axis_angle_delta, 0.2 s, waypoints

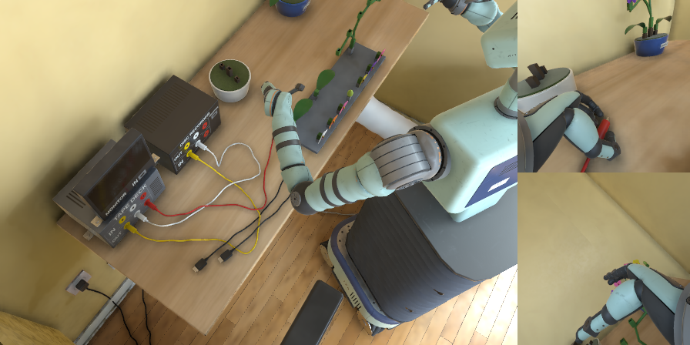R 489 -128 325, 7 99 12, 98 -9 19, 81, tips 13 -10 103, 18 89 104, 3 90 105. L 559 258 2, 17 -50 -85, -95 -31 0, 18, tips 14 -18 91, 14 -60 91, 5 -36 62. Base. Camera -211 701 1182, 41 -20 -89, -44 -90 0

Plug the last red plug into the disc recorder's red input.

right position: 0.0 0.0 0.0
left position: -0.1 0.1 -0.1; rotation: -0.14 0.43 0.89 1.7; gripper: 1.7; thumb: 0.0 -0.1 0.0; index: 0.0 0.1 0.0; middle: 0.0 0.0 0.0
base: 0.0 0.0 0.0
